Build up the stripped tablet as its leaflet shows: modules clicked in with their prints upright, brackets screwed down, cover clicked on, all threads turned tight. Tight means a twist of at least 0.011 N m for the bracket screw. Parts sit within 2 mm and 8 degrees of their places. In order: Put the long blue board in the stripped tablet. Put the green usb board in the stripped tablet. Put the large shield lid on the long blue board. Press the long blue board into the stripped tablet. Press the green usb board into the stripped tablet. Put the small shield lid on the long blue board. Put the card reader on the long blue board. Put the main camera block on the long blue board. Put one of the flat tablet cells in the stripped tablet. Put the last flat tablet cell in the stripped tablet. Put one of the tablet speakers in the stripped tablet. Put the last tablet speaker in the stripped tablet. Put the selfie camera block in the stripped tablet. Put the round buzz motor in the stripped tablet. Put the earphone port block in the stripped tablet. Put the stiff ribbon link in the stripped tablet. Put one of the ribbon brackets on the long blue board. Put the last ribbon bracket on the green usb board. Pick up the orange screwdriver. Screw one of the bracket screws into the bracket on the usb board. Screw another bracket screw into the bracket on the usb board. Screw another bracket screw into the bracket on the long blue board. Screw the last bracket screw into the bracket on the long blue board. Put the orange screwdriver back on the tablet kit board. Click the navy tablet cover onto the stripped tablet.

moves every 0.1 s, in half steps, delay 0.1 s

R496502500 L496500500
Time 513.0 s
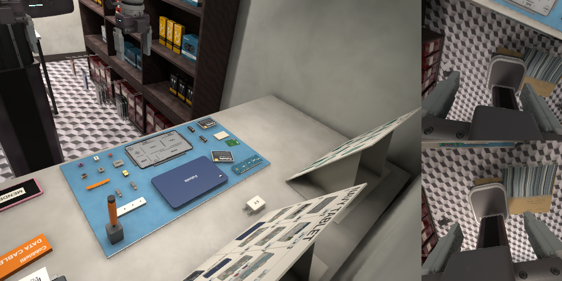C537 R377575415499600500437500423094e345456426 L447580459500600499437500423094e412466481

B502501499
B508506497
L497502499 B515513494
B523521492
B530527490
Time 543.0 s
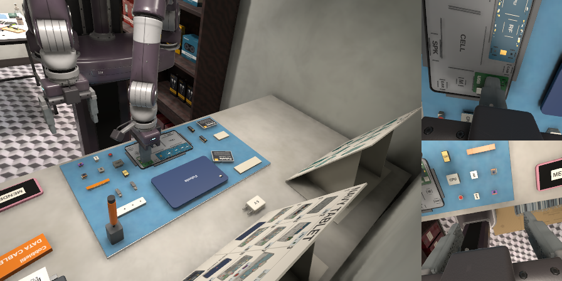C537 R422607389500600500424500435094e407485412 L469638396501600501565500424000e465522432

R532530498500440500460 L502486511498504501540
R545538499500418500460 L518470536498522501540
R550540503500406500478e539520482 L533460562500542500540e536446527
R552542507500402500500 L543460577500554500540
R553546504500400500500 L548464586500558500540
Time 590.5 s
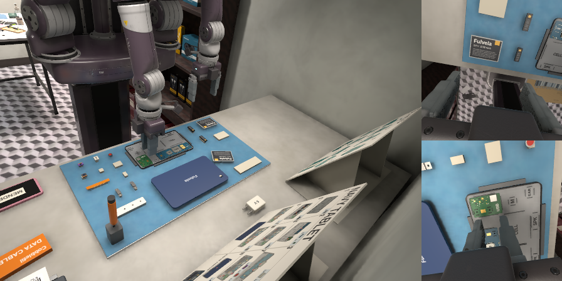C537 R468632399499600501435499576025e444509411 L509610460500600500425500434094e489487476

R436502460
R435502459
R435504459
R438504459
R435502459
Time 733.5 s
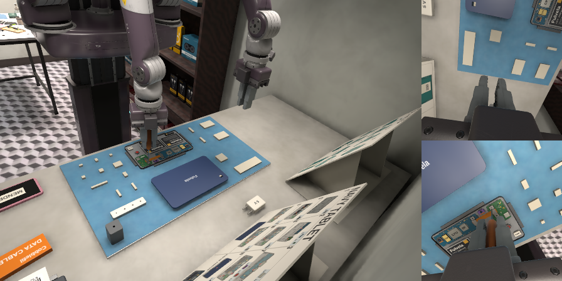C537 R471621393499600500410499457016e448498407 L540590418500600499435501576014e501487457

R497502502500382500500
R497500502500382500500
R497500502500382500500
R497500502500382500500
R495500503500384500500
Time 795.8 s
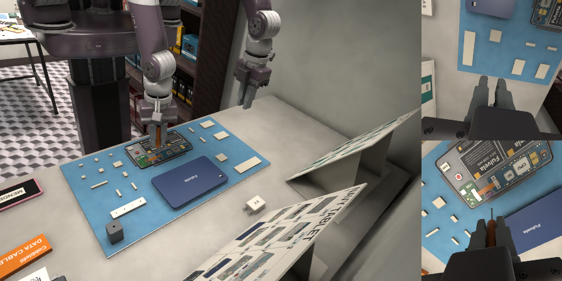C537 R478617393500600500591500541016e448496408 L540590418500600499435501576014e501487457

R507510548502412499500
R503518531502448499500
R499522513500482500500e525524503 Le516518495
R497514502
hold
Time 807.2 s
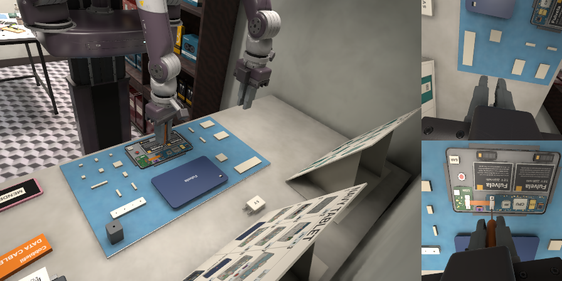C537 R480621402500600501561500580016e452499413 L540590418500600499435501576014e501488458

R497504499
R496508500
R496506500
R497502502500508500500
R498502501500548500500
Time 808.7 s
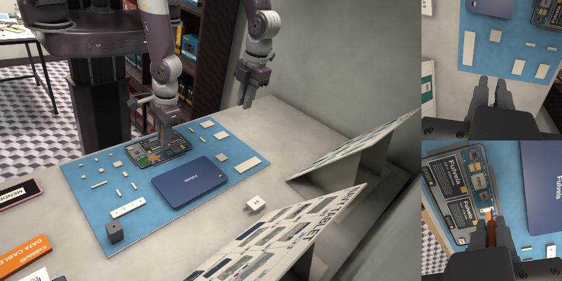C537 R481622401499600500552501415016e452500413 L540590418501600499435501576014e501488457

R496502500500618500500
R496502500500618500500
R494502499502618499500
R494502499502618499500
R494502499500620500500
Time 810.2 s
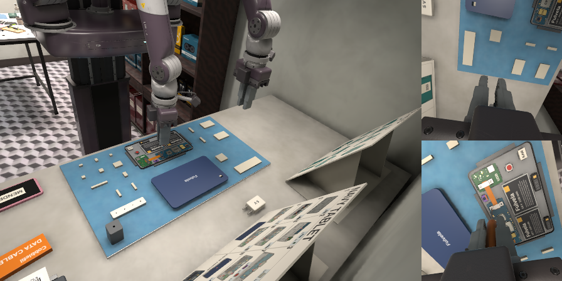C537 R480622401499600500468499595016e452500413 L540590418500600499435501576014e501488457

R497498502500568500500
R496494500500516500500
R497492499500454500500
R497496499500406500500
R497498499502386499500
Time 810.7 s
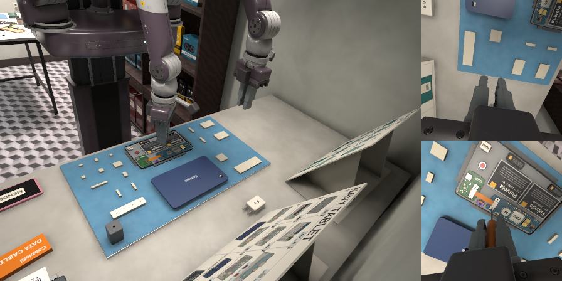C537 R480621401499600500504500600016e452499414 L540590418500600499435501576014e501488458

R497500499502382499500
R499500498500382500500
R499500498499384498500
R497500499500384500500
R496500500500382500500
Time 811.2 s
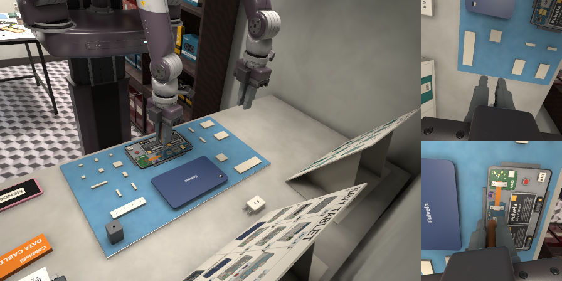C537 R480621401499600500413499549016e452500413 L540590418500600499435501576014e501488458

R498500501500382500500
R498500501500382500500
R498500501500382500500
R497500502500382500500
R497500502500382500500
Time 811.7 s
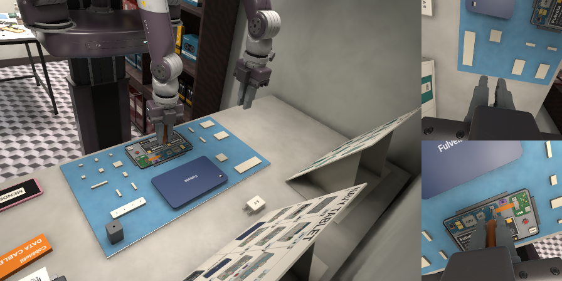C537 R481621401499600500418499443016e452500414 L540590418500600499435501576014e501488458

R497500502500384500500
R497500502500382500500
R497500502500382500500
R497500502500382500500
R494500502500382500500
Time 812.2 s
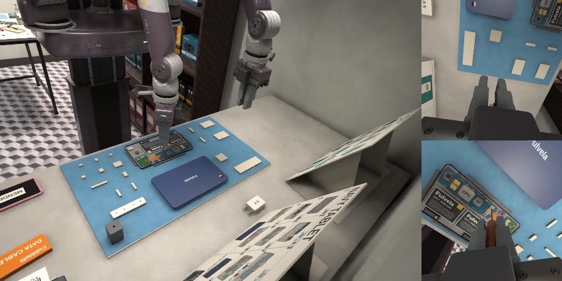C537 R481621401499600500516500401016e452500414 L540590418500600499435501576014e501488458

R494500502500382500500
R496500500499382498500
R496500500499382498500
R496500500500382500500
R496500500500382500500
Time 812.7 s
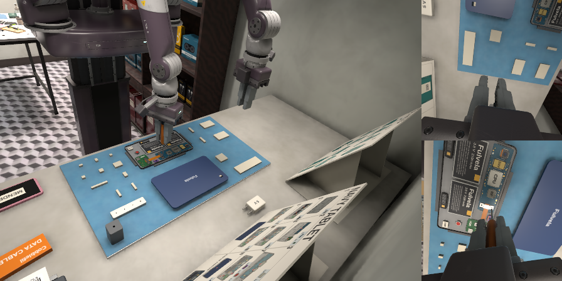C537 R480621402500600500596500471016e452499414 L540590418500600499435501576014e501488458

R496500500500384500500
R494500499500382500500
R494500499500390500500
R496500500502432499500
R496500500502476499500
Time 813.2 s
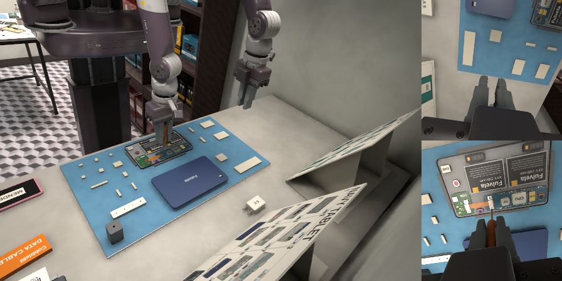C537 R480621402499600500569500572016e452500414 L540590418500600499435501576014e501488458

hold
hold
hold
R496504500
R496508500499498498500
Re519514500
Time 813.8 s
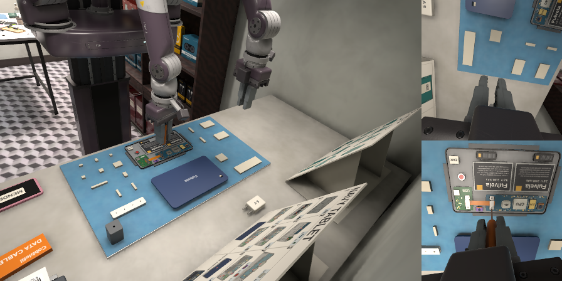C537 R480622402499600501561500579016e452500413 L540590418500600499435501576014e501488458

R497502502500508500500
R497502502500550500500
R497502502500594500500
R497502502500614500500
R497502502502618499500
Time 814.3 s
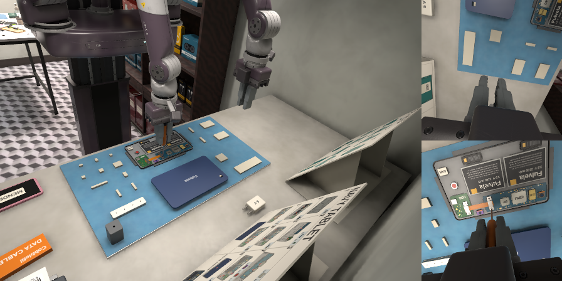C537 R480622402500600500585500553016e452500414 L540590418501600499435501576014e501488457

R496502500502618499500
R497502499503618501500
R497502499501618502500
R497502499500618500500
R497502499500618500500
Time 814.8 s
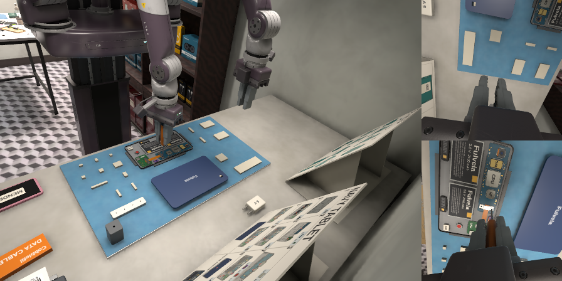C537 R480622402500600500584500446016e453500413 L540590418501600499435501576014e501488457

R497502499500616500500
R497502499502616499500
R496502500502618499500
R496502500500618500500
R496502500500618500500
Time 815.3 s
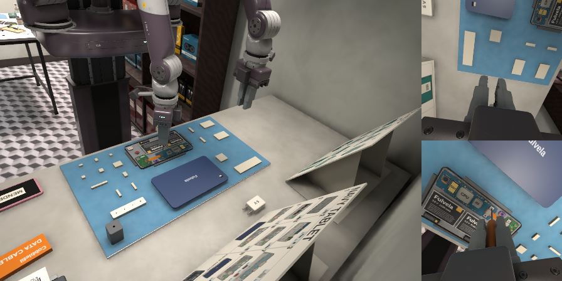C537 R481622401500600500488500401016e453500413 L540590418501600499435501576014e501488457

R496502500502618499500
R494502499502618499500
R494502499502616499500
R494502499500618500500
R496502500500618500500
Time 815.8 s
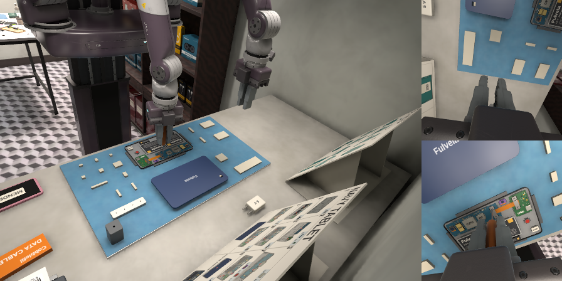C537 R480622401499600500405499468016e452500413 L540590418501600499435501576014e501488457

R496502500500618500500
R494502502500618500500
R494502502500618500500
R494502502500616500500
R494502502500616500500
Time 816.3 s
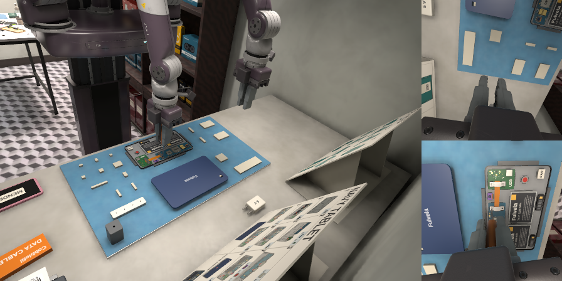C537 R480622401499600500431499572016e452500413 L540590418500600499435501576014e501488457

R494502502500618500500
R495502503500612500500
R497496502500570500500
R496492500500514500500
R497494499500454500500
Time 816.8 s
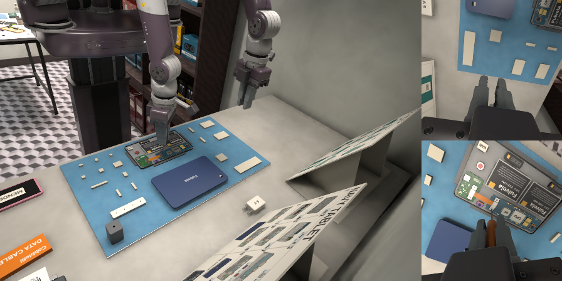C537 R480622401499600501519500598016e452500413 L540590418500600499435501576014e501488457

R497498499500406500500
R497498499500386500500
R497498499502382499500
R497500499502382499500
R497500499500384500500
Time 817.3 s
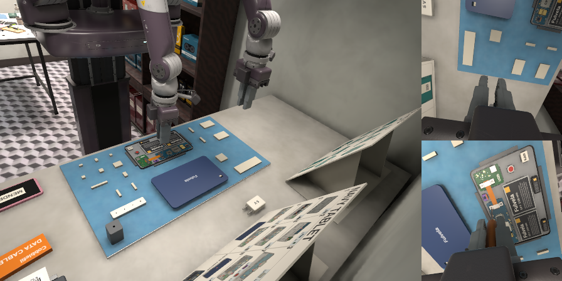C537 R480621401499600501442499582016e452499413 L540590418500600499435501576014e501488458

R497500499499382498500
R499500498500382500500
R497500499500384500500
R498500501500382500500
R497500502500382500500
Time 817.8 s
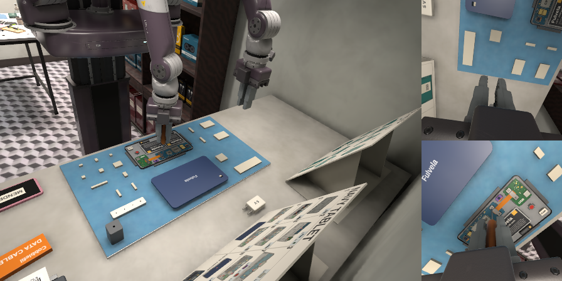C537 R480621401499600500401499484016e452500413 L540590418500600499435501576014e501488458

R497500502500382500500
R497500502500382500500
R498500501500382500500
R497500502500382500500
R497500502500382500500
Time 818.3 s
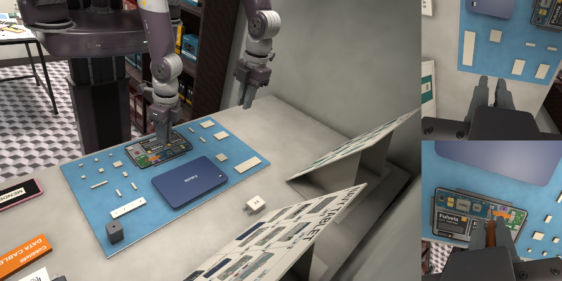C537 R481621401499600500471500404016e452500414 L540590418500600499435501576014e501488458

R497500502500382500500
R497500502500382500500
R494500502500382500500
R494500502499382498500
R494500502499382498500
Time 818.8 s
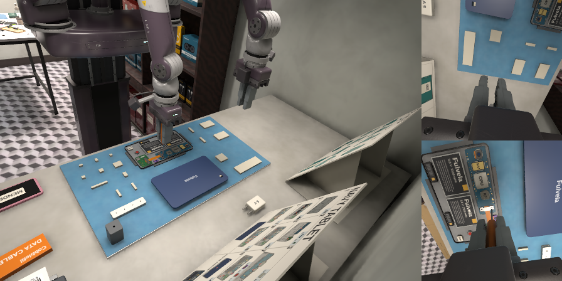C537 R480621402499600500574501433016e452499414 L540590418500600499435501576014e501488458

R496500500500382500500
R496500500500382500500
R494500499500382500500
R494500499500382500500
R494500499500390500500
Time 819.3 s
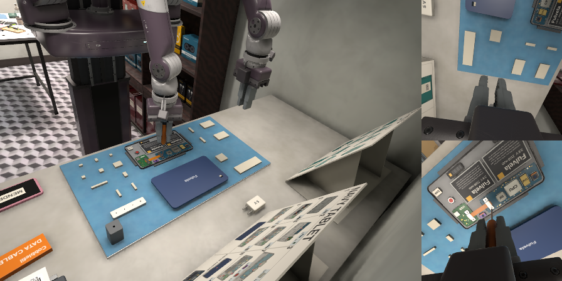C537 R480621402499600500593501538016e452499414 L540590418500600499435501576014e501488458

R496500500500432500500
R496500500502476499500
hold
hold
hold
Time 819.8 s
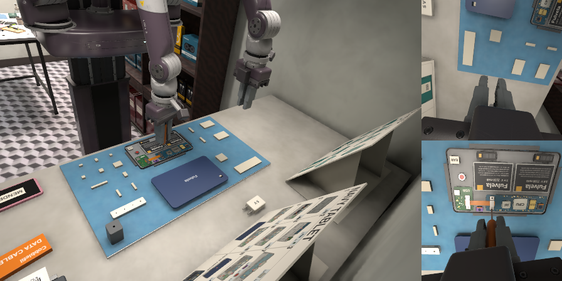C537 R480621402499600501561500580016e452499413 L540590418500600499435501576014e501488458

R498504501e518512498 Le516518495
R497510502
R494508502498498501500 L496500500
R496502500499506498500
R496502500499550498500
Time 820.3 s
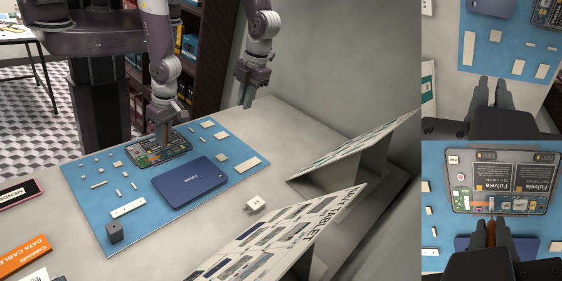C537 R480622402499600501560500580016e453500413 L540591418500600499435501576014e501488458

R496502500500594500500
R498502501500612500500
R498502501500618500500
R498502501502620499500
R497502499502618499500
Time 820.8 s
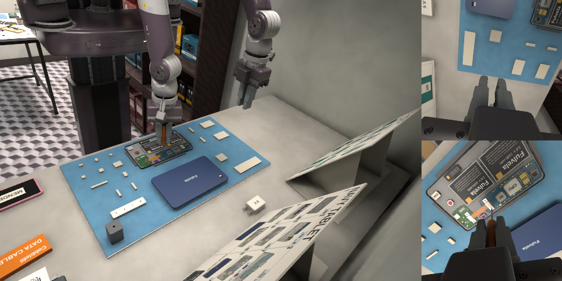C537 R480622402499600500599501511016e453500413 L540590418501600499435501576014e501488458

R497502499500618500500
R497502499500618500500
R497502499500618500500
R497502499500616500500
R497502499500618500500
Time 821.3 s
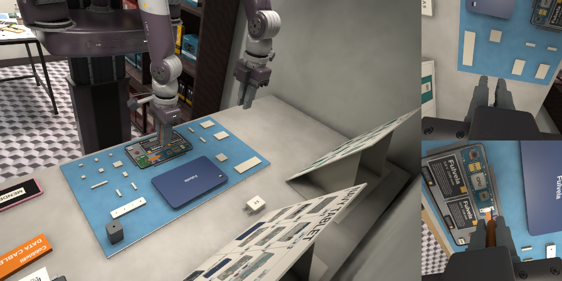C537 R480622401499600500552500415016e453500413 L540590418500600499435501576014e501488458

R497502499501620497500
R496502500501618497500
R494502499500618500500
R496502498500618500500
R494502499500618500500
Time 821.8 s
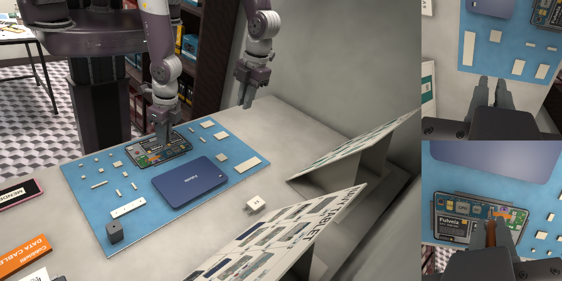C537 R480622401499600500446499416016e453500413 L540590417501600499435501576014e501488458

R494502499502618499500
R494502499501616497500
R496502500500618500500
R496502500500618500500
R496502500500618500500
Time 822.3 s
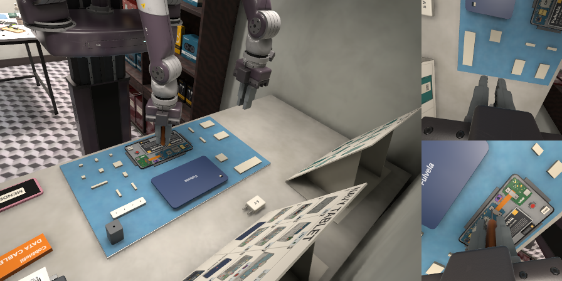C537 R480622401499600500401499512016e453500413 L539590418501600499435501576014e501488458

R494502502500618500500
R494502502499618498500
R494502502499618498500
R497502502500618500500
R497502502500610500500
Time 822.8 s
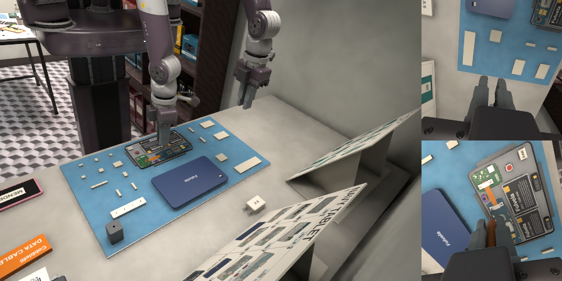C537 R480622401500600500468500595016e453500413 L540590418500600499435501576014e501488458

R496496500500568500500
R496492500500516500500
R497492499500456500500
R497496499500406500500
R496500500500386500500
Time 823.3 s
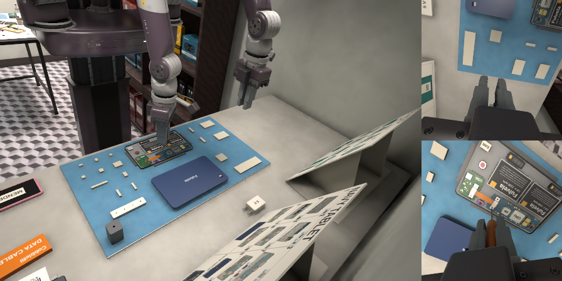C537 R480621401499600500505500600016e452499413 L540590417500600499435501576014e501488458

R497500499500384500500
R497500499500382500500
R497500499500382500500
R497500499500382500500
R497500499501384502500
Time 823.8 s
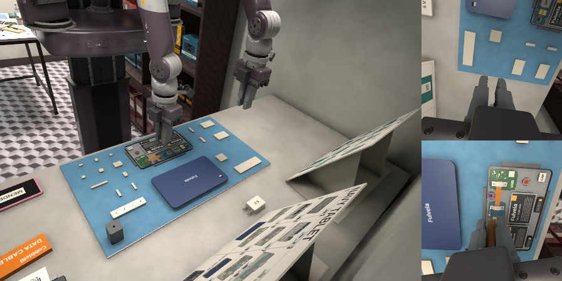C537 R480621401499600500413500549016e452499413 L540590417500600499435501576014e501488458

R498500501501382502500
R498500501500382500500
R498500501499382498500
R497500502500382500500
R497500502500382500500
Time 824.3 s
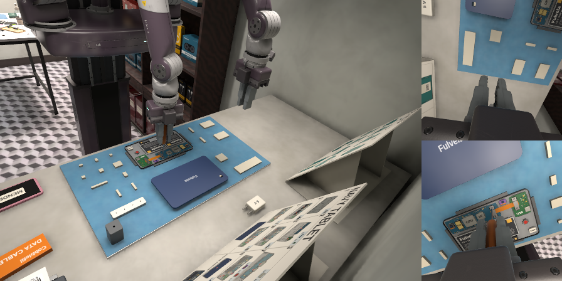C537 R481621401499600500418499443016e452499413 L540590417500600499435501576014e501488458

R497500502500382500500
R497500502500382500500
R497500502500382500500
R496500500500382500500
R496500500500382500500
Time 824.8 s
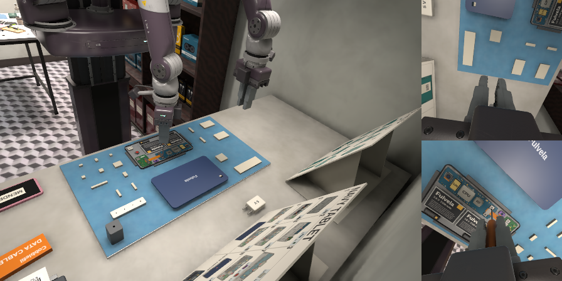C537 R481621401499600500516500401016e452499414 L540590417500600499435501576014e501488458

R494500502500382500500
R494500502499382498500
R496500500499380498500
R494500502500380500500
R494500502500382500500
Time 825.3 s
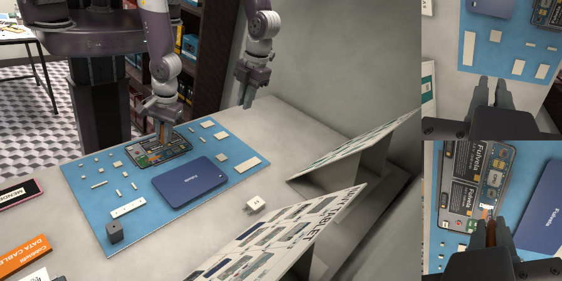C537 R480621402500600500596500471016e452499414 L540590418500600499435501576014e501488458

R496500500500382500500
R496500500500382500500
R494500499499390498500
R494500499499432498500
R496500500500476500500
